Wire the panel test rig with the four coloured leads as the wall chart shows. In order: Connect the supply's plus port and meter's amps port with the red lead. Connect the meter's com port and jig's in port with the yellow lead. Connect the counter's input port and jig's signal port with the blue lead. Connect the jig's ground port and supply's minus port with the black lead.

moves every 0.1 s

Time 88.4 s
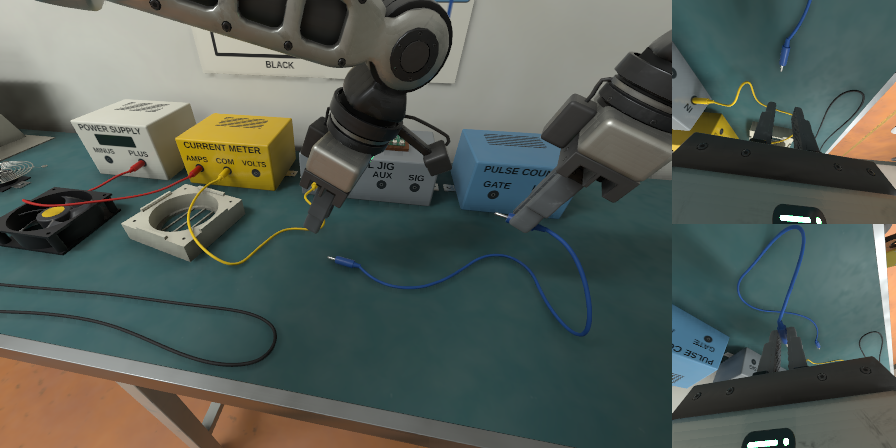C539 R553550313477596517439500421011e619516259 L495559324465593514462500407024e447490298 E506539

R535493511501516501500 L523503500e521505501
R528494509501513501500 L515502501e514503500
R521496507501510500500 L509501501
R514497504501506500500 L504500500
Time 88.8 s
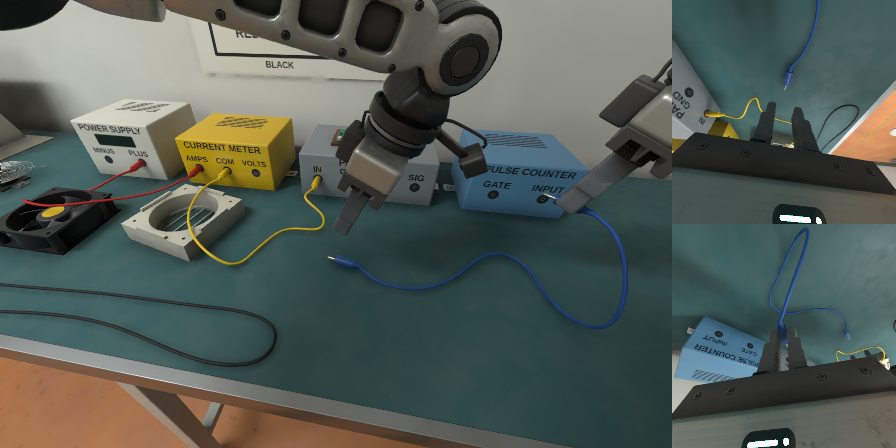C539 R566547317480595523424500435011e622518253 L503560324466593514462500407024e454491299 E506539

R508499503501504500500
R504499502
hold
hold
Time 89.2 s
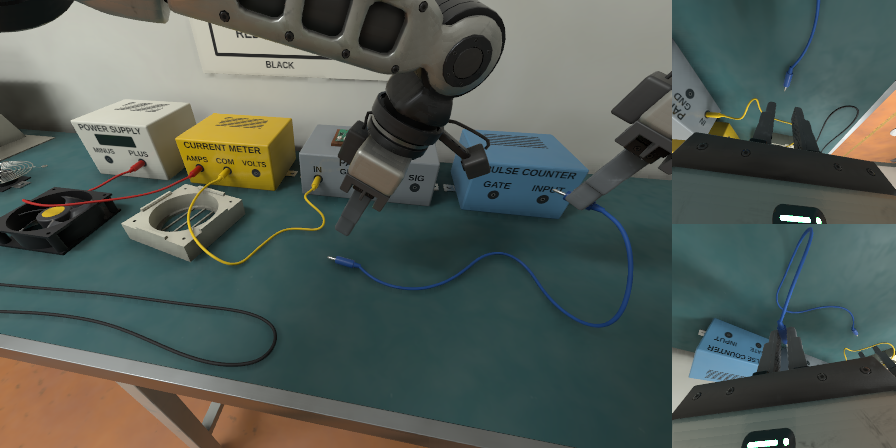C539 R569547318481595525421500438011e623518252 L503560324466593514462500407024e454491298 E506539

L500505500
L500512500
L500520499
L499526499
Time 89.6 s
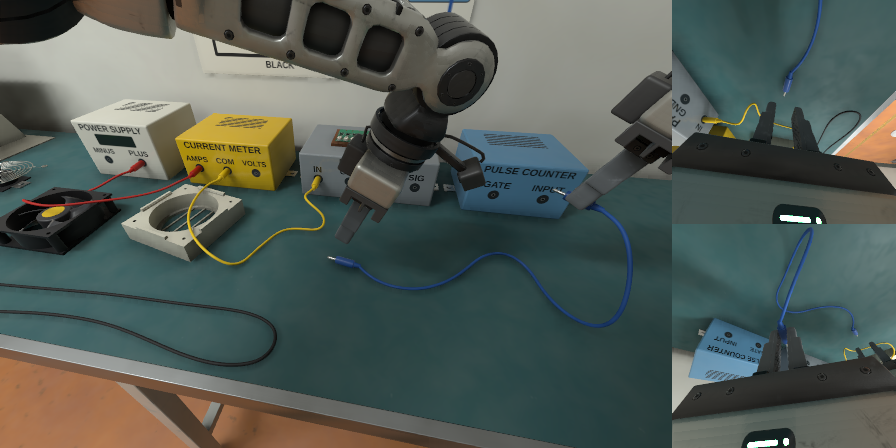C539 R569547318481595525421500438011e623518252 L503565324466593514462500407024e455493300 E506539

L500527499
L500525500
L500520500
L500515500
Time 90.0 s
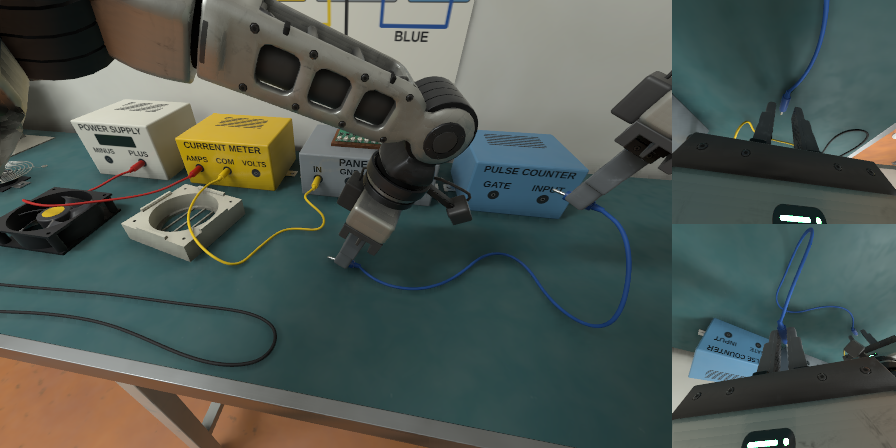C539 R569547318481595525421500438011e623518252 L503576324466593514462500407024e456498302 E506539

L500510500
L500506500
L500503500
hold
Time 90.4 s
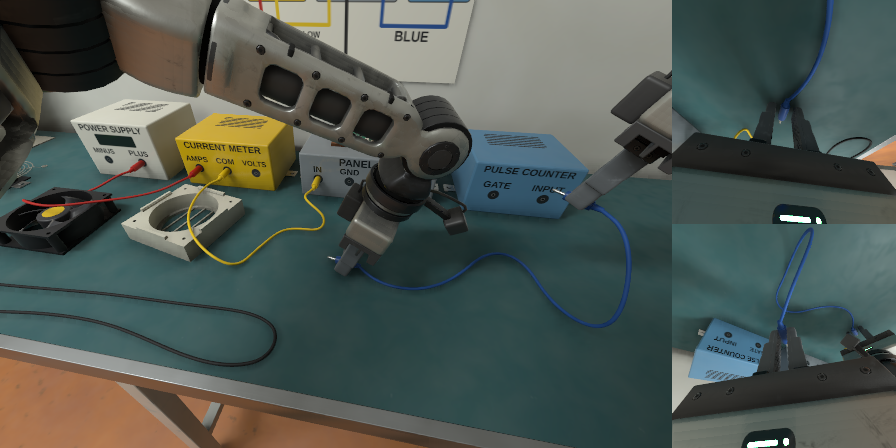C539 R569547318481595525421500438011e623518252 L503579324466593514462500407024e456500303 E506539

hold
L500500500500500500476
hold
hold
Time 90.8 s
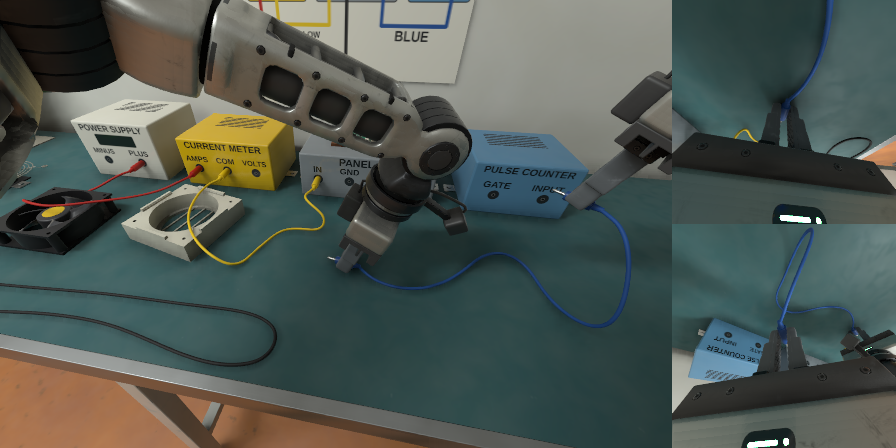C539 R569547318481595525421500438011e623518252 L503579324466593514462500407011e456500303 E506539

hold
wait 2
R501498500500501501500 L500495500
R502495499501502501500 L500488500
R503490499503504502500 L500479500500503500500e497488494
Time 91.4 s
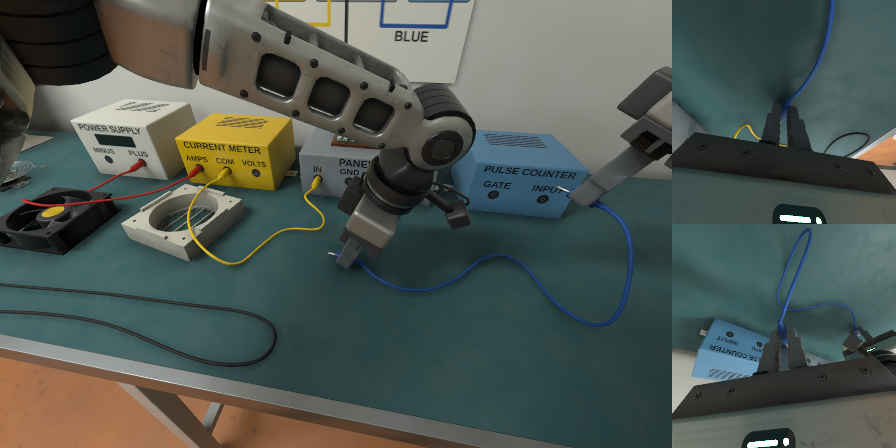C539 R569545318480595526420500440011e623518251 L503575324466593514462500408011e456499303 E506539

R504485499504506503500 L501471501500507500500e495484492
R506480499505508504500 L503462501500513500500e493482490
R508475499507510504500 L504455501500518501500e492481489
R510469498509512505500 L507448501501522502500e495479486
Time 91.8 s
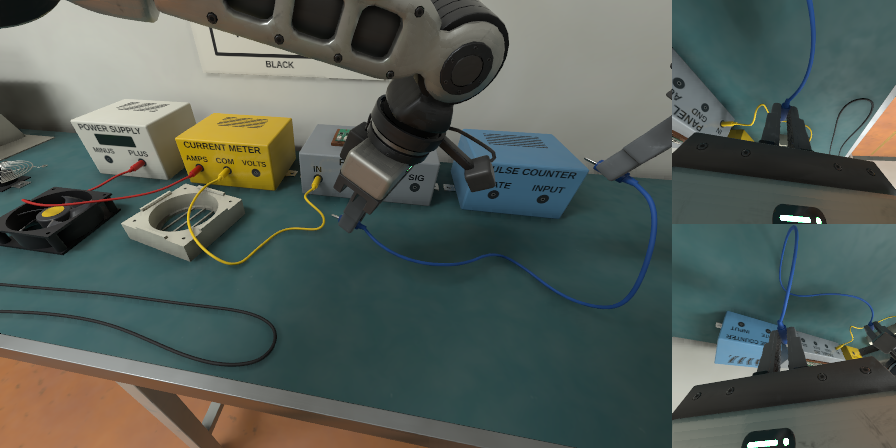C539 R572535317479590538413500452011e624518247 L505557324469593522442500419011e453491298 E506539

R512465499511514505500 L511443502504523504500
R517463503512517505500 L514442502508524508500
R522466509510518504500 L518444502512524511500
R522490519503518502500 L523445503515524511500e519478475
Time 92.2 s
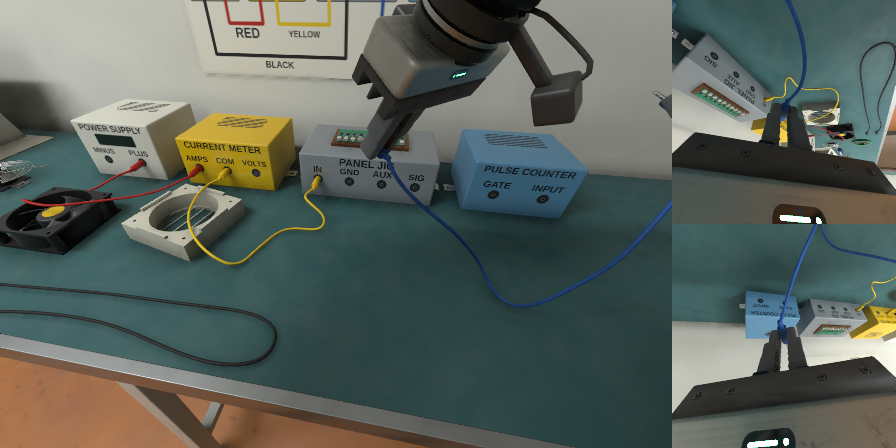C539 R581521320486582556403500476011e625517242 L512532325471584546416500445011e456482290 E506539

R518515526495518499500 L528450506515524509500e517482476
R513529525491517498500e493494518 L534471517509525505500e514496491
R508531521490515499500e493495518 L536497528502525501500
R506530518491514500500e493498518 L527521531494524498500
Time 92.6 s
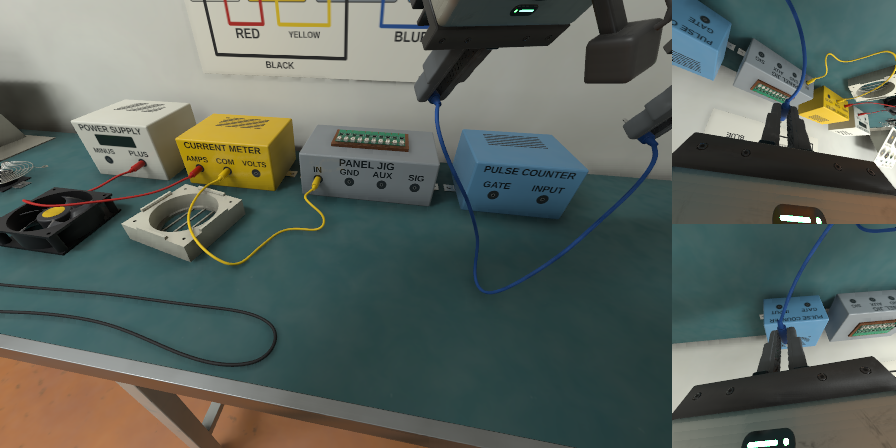C539 R586533330500589546400499500011e623515250 L526523333487578562402499480011e462479286 E506539

R505528515491512500500e492499519 L516537529488522497500
R503523513492510500500e492499517 L509541525487519498500
R503520511493509500500 L507538520488517500500
R503518509494507501500 L506532516490515500500
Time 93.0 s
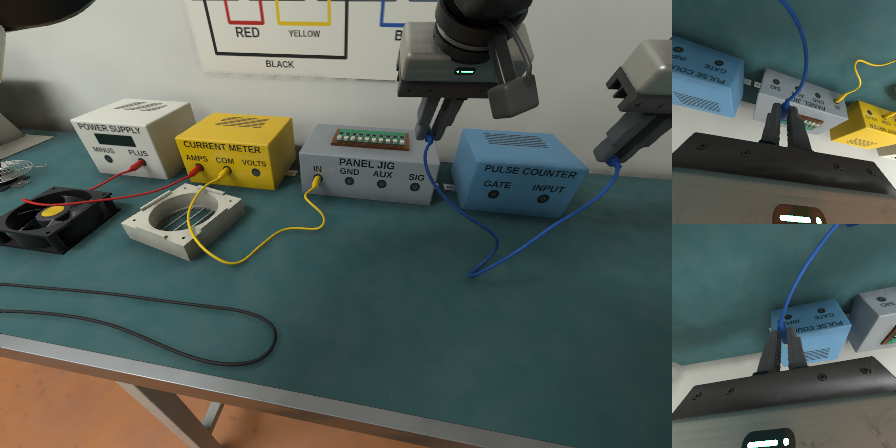C539 R588543336506594534401500516011e619514257 L530539344504588547400500508011e459491297 E506539

R502516509495504501500 L504527514491512500500
R501512507496501501500 L502522512492508501500
R500510505497500500500 L502518509494504501500
R501507504498500500500 L502513506497501501500
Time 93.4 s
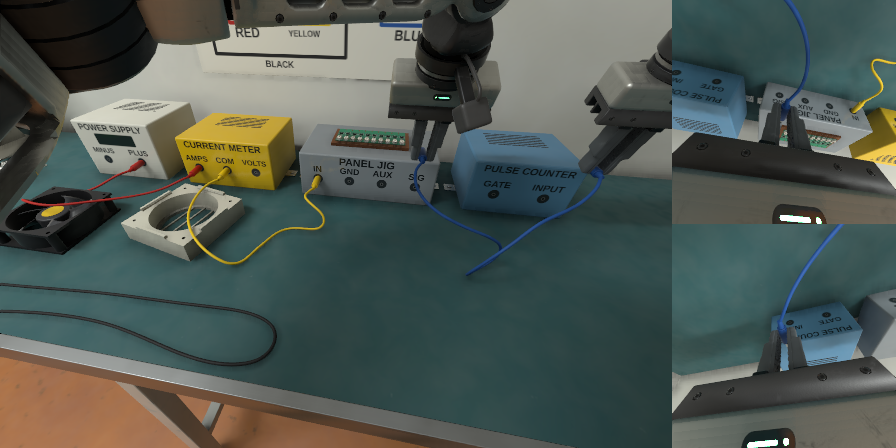C539 R588548339505596529402500518011e618515261 L532548348507593537402500519011e460500302 E506539

R501504503 L501509505
R500502501 L500506503
R500501501 L500503502
hold
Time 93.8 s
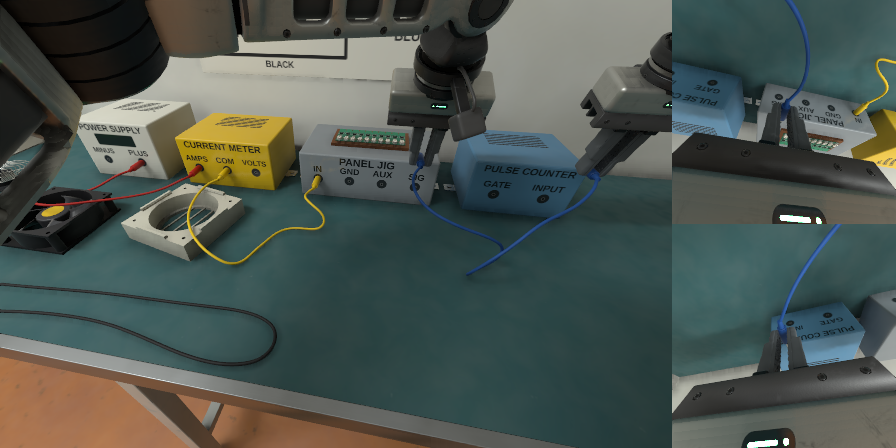C539 R588549339505596528402500518011e617515262 L532551350507593537402500519011e461502303 E506539

R500500500 L501500500499500500500
hold
L500500500
R500500500
R499504500 L500504500
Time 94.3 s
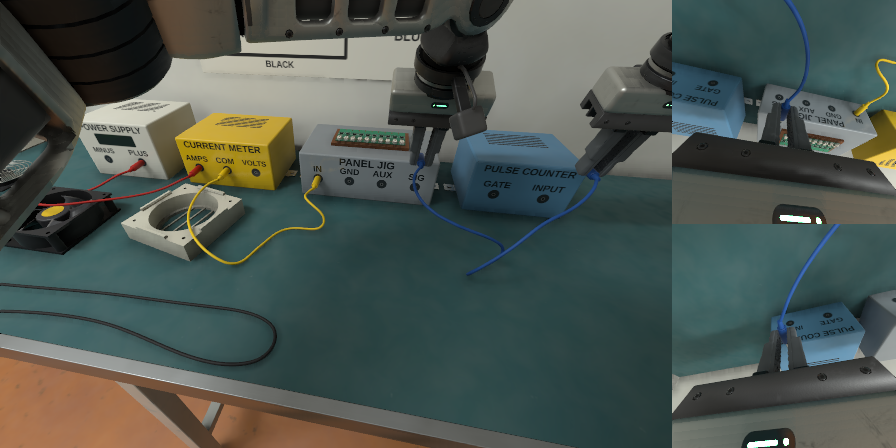C539 R588549339505596528402500518011e617515262 L532551350507593536402500519011e461502303 E506539

R499510501499500500500 L501509501
R499518502 L502518502e501504502
R498526504 L502525502
R497531504 L503530502
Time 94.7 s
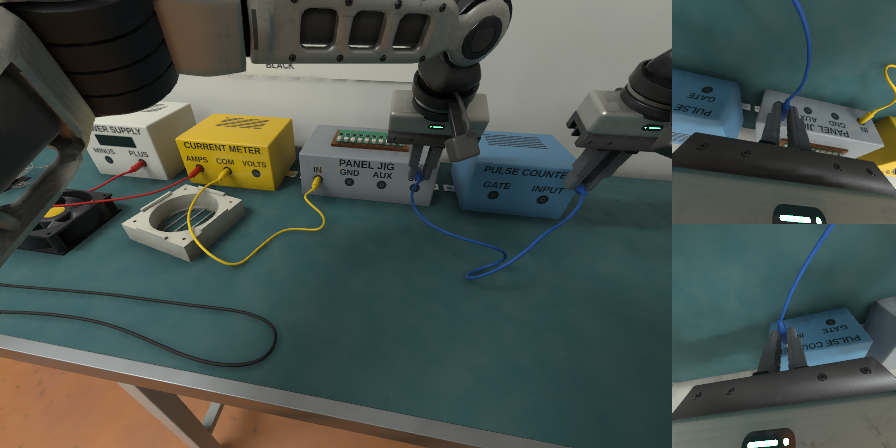C539 R588557340505596527402500518011e618518263 L533558350507593536402500519011e462505304 E506539

R497533505 L503531502
R498527505 L503525504
R499519506 L503517506
R500509507 L502509506
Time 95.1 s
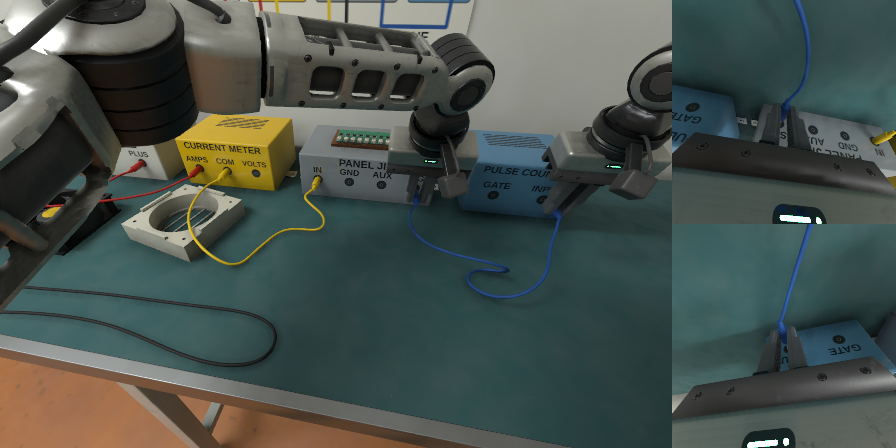C539 R587569343505596527402500518011e618522264 L534569352507593536402500519011e463511306 E506539

R501503507 L501503506
R501500507 L501500507
R501500506e497496503 L501500507
R501500506 L501500506
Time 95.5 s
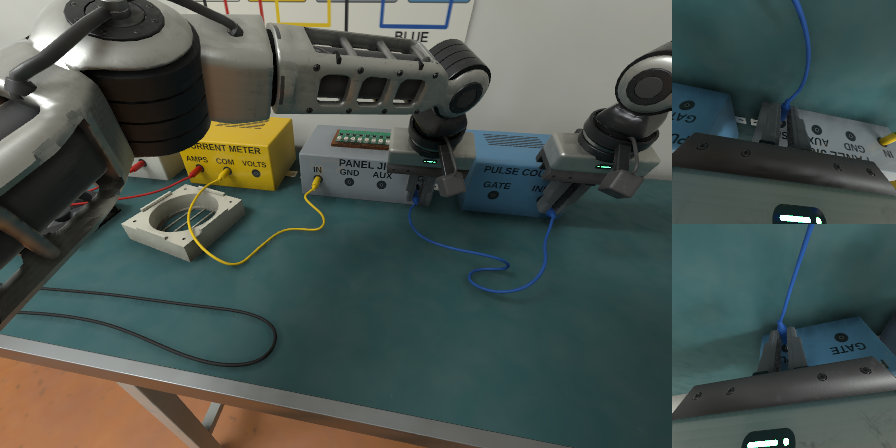C539 R587570345505596527402500518011e616522266 L534570355507593536402500519011e465513306 E506539

R501499505 L501499504
L501500503
R500500502
hold
hold
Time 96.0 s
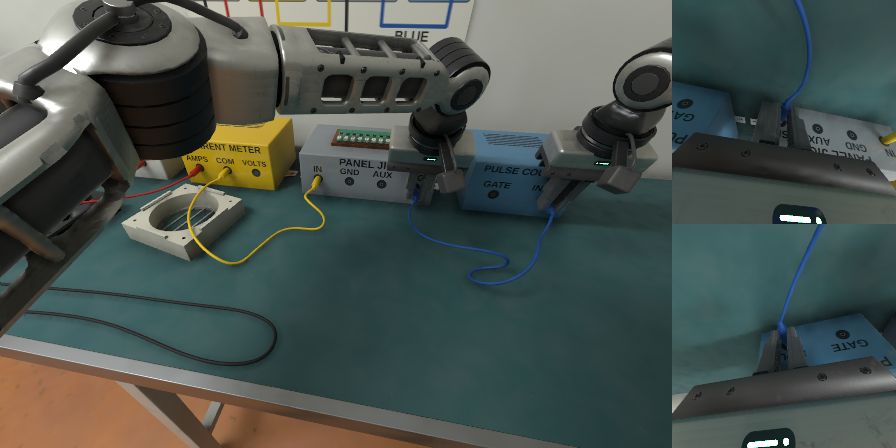C539 R588570347505596527402500518011e616521267 L535570356506593536402500518011e466513306 E506539

hold
R500500504 L501500506
R501500508 L502500509
R501500509 L502500510
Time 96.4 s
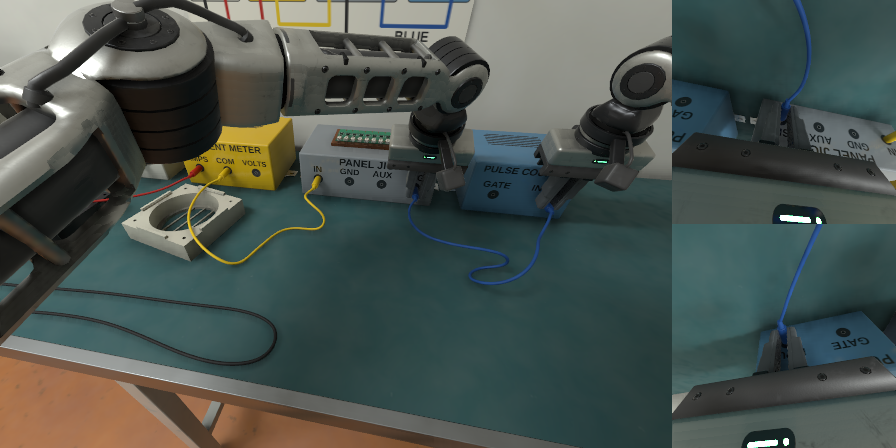C539 R588570348505596526402500518011e615521268 L535570357506594535402499518011e467514306 E506539

R501500510 L502500510
R501500510 L502500511
R501500508 L502500512
hold
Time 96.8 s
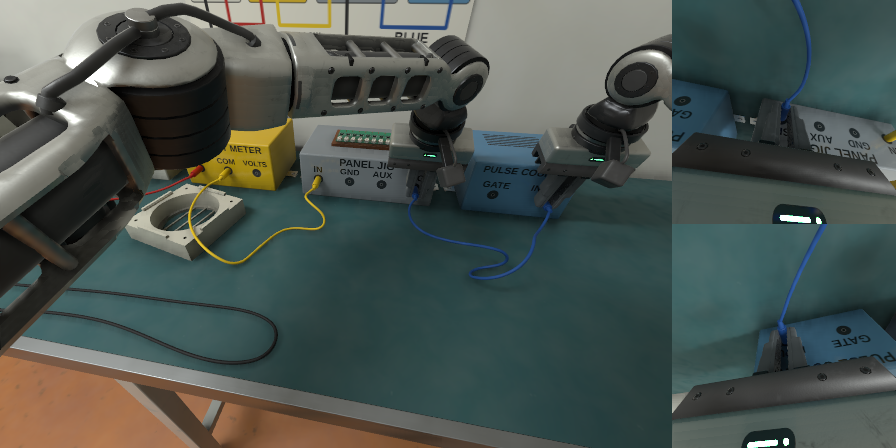C539 R588570350505597526402501518011e614522270 L535570358505594534402499518011e469515306 E506539

hold
L502500512
L503500513
R501500508
L502500510
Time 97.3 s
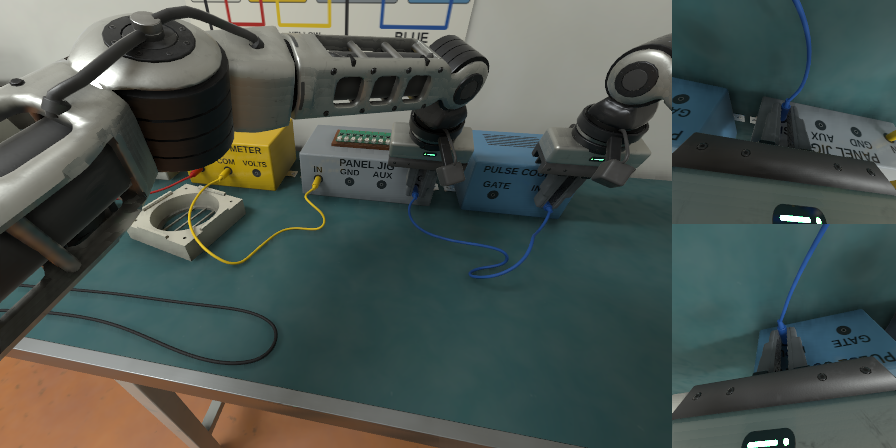C539 R588570350505597525402501518011e614522270 L535570359505594534402499518011e469515306 E506539

L502500510503500498500
hold
hold
R500500504 L501500505e496494500
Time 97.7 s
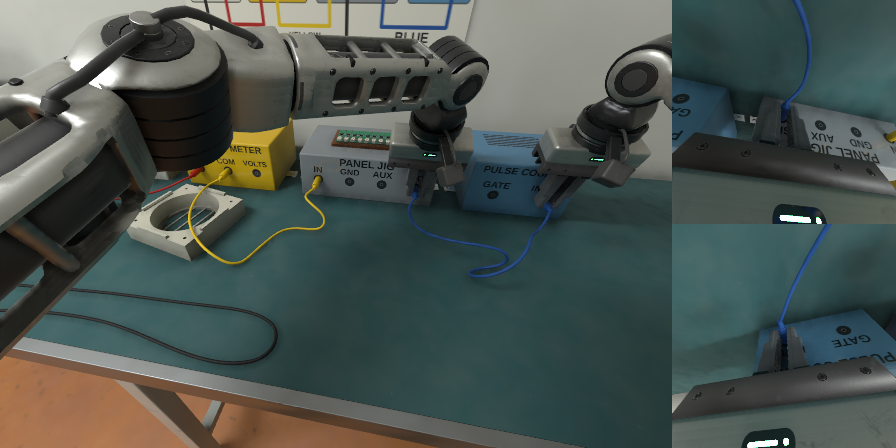C539 R588570350505597525402501518011e614522270 L535570359506594534402499518011e469515306 E506539

R499500500 L500500500
R499500499 L500500499
hold
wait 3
L500499499
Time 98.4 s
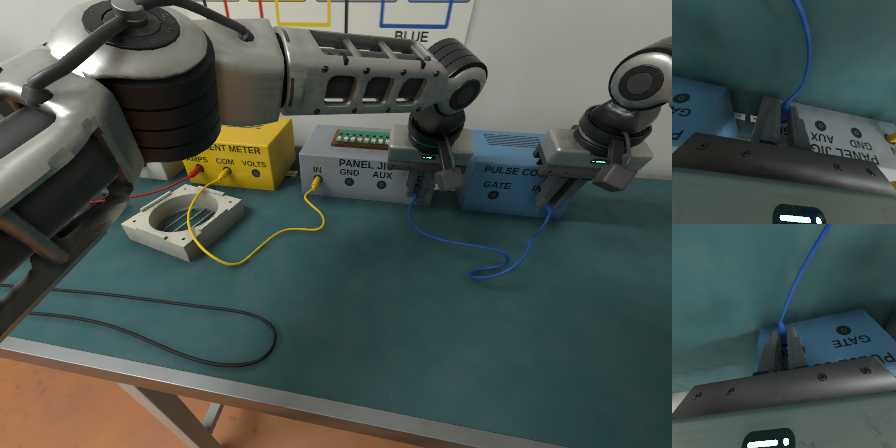C539 R588570349505596527402500518011e615522268 L535570358507593537402500518011e467513305 E506539

L500499498
hold
hold
L500500500500500500500
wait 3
R499500499500500501513 L500500499500500500513
hold
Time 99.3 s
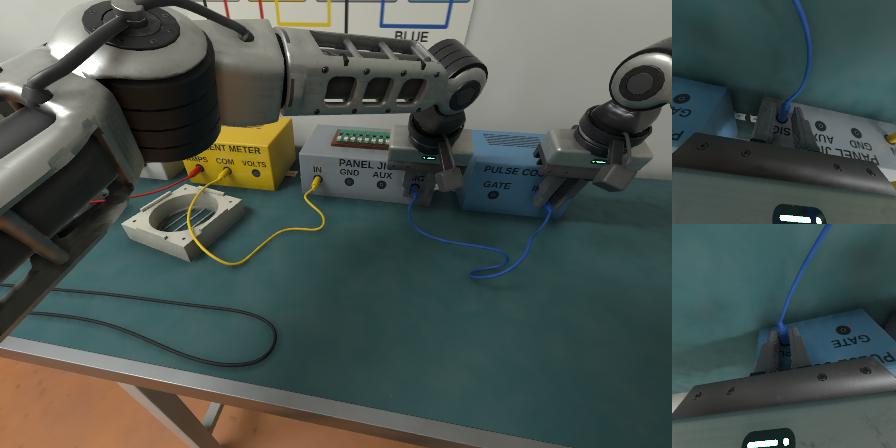C539 R588570349505596528402500518024e615522268 L535570358507593537402500518024e467513306 E506539

R500499499500500500500
hold
R500498500 L500498500
R500494499 L500493498
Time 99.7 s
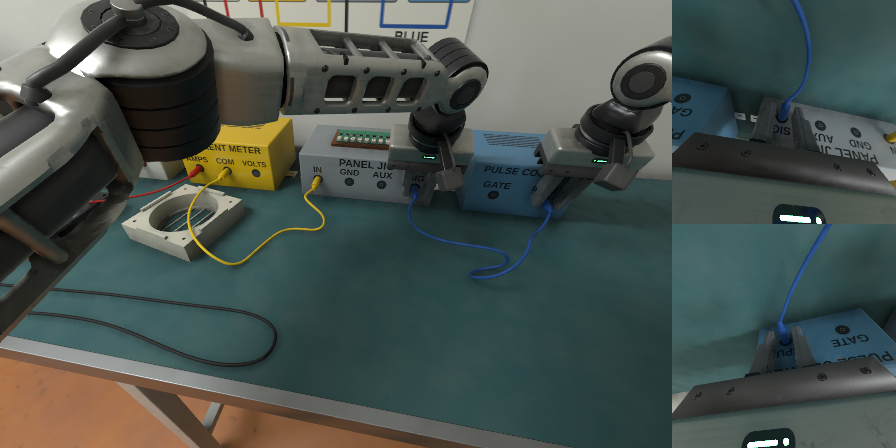C539 R588570349505596528402500518024e615522268 L535570358507593537402500518024e467513306 E506539

R499486498 L499485497
R498475496500499500500 L497475496
R492467494500497500500 L492467495500497500500
R480461493501493500500 L482462492501492500500
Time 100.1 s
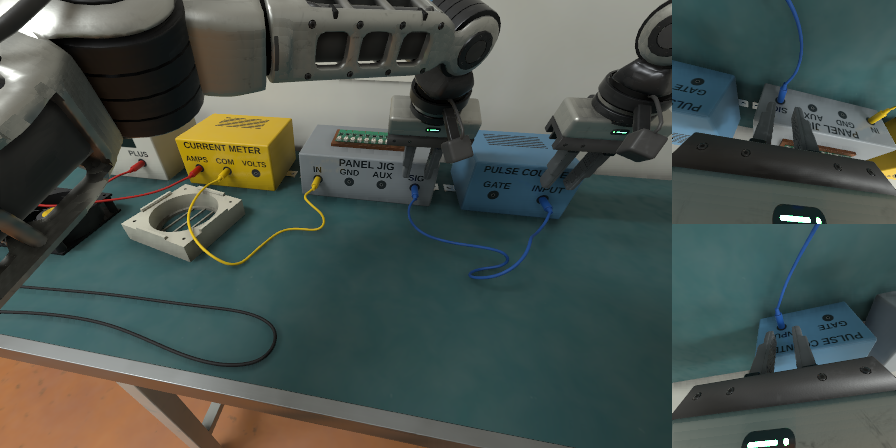C539 R585557347504596528401500515024e614518267 L532558356506593537401500515024e465508305 E506539

R467462492502489500500 L469463490502489500500e474470494
R453472491502487499500e489484508 L455471490503487500500
R443483492502486500500e485486513 L445481490503486500500
R439490493501486500500e482489516 L440489490502486500500
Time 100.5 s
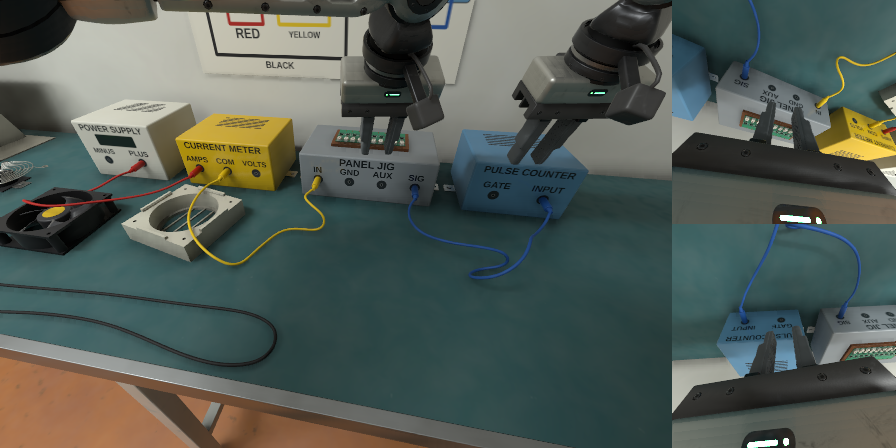C539 R563546343498595531400500495024e610512271 L512546351498591542400500495024e448496302 E506539

R438493492502486500500e479491519 L439493490502486501500
R438494492502486501500e477491519 L439494490503486501500
R438494492502487501500 L439494490503486501500
R439494492502487501500 L439493490502486501500
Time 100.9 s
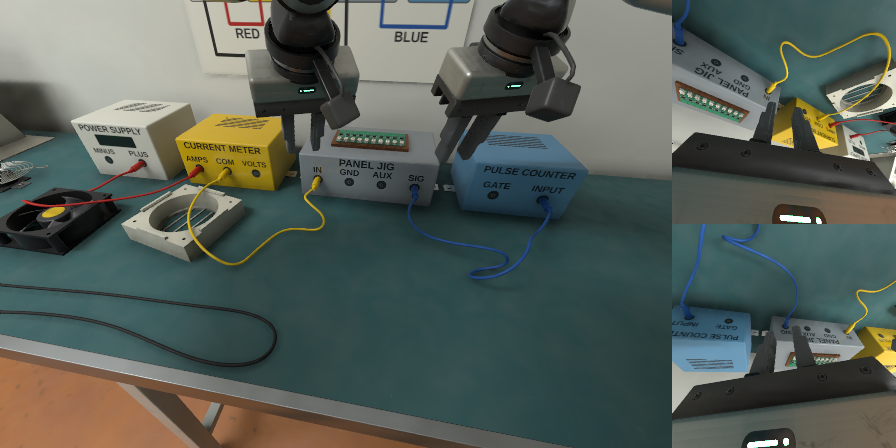C539 R535543340491594533403500474024e599508280 L485543347488589545403501474024e426491297 E506539

R442495493501487501500 L442494491502487501500
R448495494501489501500e470492515 L449495491502488501500e466499482
R456495494502490501500 L457496493501490501500e473499483
R465496495502492501500 L467496494501492501500
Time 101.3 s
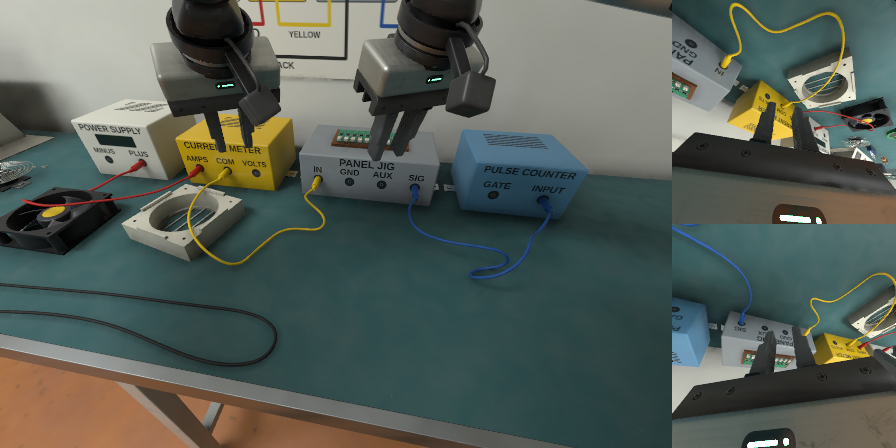C539 R516541337486593533408500460024e587504287 L465541344481588545409501459024e410491289 E506539

R474498497501494501500 L475497496501494501500
R483499499500496500500 L484498497500496501500
R491499499500498500500 L491499498
L496500500
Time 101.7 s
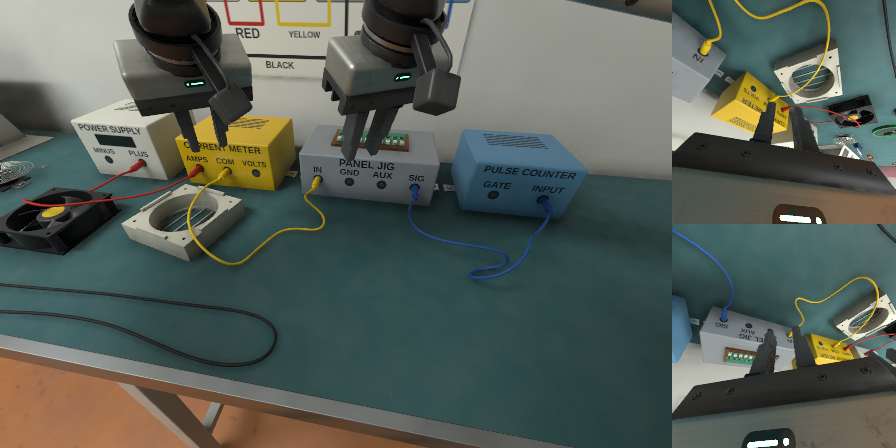C539 R507541336483593533411500454024e581504289 L457540342477587544411500454024e405492286 E506539

R500500500
hold
L501500500
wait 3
L500500501
